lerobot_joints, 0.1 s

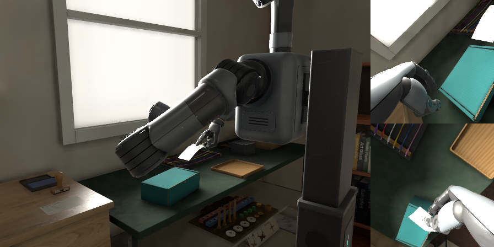R joints 17 73 -34 99 -76 59 -71, 499 -192 976, 17 93 -32, -3 -32 -95, 0, tips 17 39 123, 24 52 124, 6 51 124, -13 42 57. L joints 21 58 -47 133 24 -72 54, 485 126 977, 0 1 -100, -96 27 0, 25, tips 17 -26 124, 25 -68 124, 6 -68 124, -13 -40 67. Torso joints 738. Base. Camera -291 869 1296, 63 -76 -16, -77 -63 0
{"right_j1.pos": 16.8, "right_j2.pos": 72.7, "right_j3.pos": -33.5, "right_j4.pos": 98.6, "right_j5.pos": -76.1, "right_j6.pos": 59.2, "right_j7.pos": -70.5, "right_grip.pos": 0, "right_thumb_x.pos": 16.6, "right_thumb_y.pos": 39.3, "right_thumb_z.pos": 123.4, "right_index_x.pos": 24.0, "right_index_y.pos": 52.4, "right_index_z.pos": 124.4, "right_middle_x.pos": 5.6, "right_middle_y.pos": 51.3, "right_middle_z.pos": 124.5, "right_ring_x.pos": -13.5, "right_ring_y.pos": 42.2, "right_ring_z.pos": 56.6, "left_j1.pos": 21.3, "left_j2.pos": 57.6, "left_j3.pos": -46.7, "left_j4.pos": 133.2, "left_j5.pos": 24.2, "left_j6.pos": -71.8, "left_j7.pos": 53.9, "left_grip.pos": 26, "left_thumb_x.pos": 16.9, "left_thumb_y.pos": -25.9, "left_thumb_z.pos": 123.6, "left_index_x.pos": 25.4, "left_index_y.pos": -67.6, "left_index_z.pos": 124.4, "left_middle_x.pos": 5.6, "left_middle_y.pos": -67.8, "left_middle_z.pos": 124.4, "left_ring_x.pos": -13.1, "left_ring_y.pos": -40.2, "left_ring_z.pos": 66.8, "t1.pos": 737.8, "forward.pos": 0.0, "left.pos": 0.0, "turn_left.pos": 0.0}

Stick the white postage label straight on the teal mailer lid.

{"right_j1.pos": 26.1, "right_j2.pos": 65.3, "right_j3.pos": -39.4, "right_j4.pos": 95.6, "right_j5.pos": -80.6, "right_j6.pos": 64.7, "right_j7.pos": -70.3, "right_grip.pos": 0, "right_thumb_x.pos": 17.7, "right_thumb_y.pos": 48.8, "right_thumb_z.pos": 120.2, "right_index_x.pos": 23.9, "right_index_y.pos": 48.9, "right_index_z.pos": 123.1, "right_middle_x.pos": 5.6, "right_middle_y.pos": 46.7, "right_middle_z.pos": 121.5, "right_ring_x.pos": -13.3, "right_ring_y.pos": 41.5, "right_ring_z.pos": 57.1, "left_j1.pos": 21.2, "left_j2.pos": 57.6, "left_j3.pos": -46.6, "left_j4.pos": 133.3, "left_j5.pos": 24.2, "left_j6.pos": -71.8, "left_j7.pos": 53.9, "left_grip.pos": 26, "left_thumb_x.pos": 17.0, "left_thumb_y.pos": -25.8, "left_thumb_z.pos": 123.6, "left_index_x.pos": 25.3, "left_index_y.pos": -67.8, "left_index_z.pos": 124.4, "left_middle_x.pos": 5.6, "left_middle_y.pos": -67.8, "left_middle_z.pos": 123.7, "left_ring_x.pos": -13.1, "left_ring_y.pos": -40.4, "left_ring_z.pos": 67.4, "t1.pos": 737.9, "forward.pos": 0.1, "left.pos": 0.0, "turn_left.pos": 0.0}
